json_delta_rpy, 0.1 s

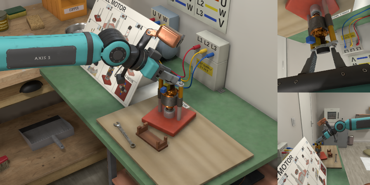R 692 -22 186, 81 -2 -59, 2 100 0, 42. Camera 175 -961 853, 33 76 -56, 92 -40 0

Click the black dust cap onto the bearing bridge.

{"arm": {"position": {"x": -2.8, "y": -0.3, "z": 9.0}}}
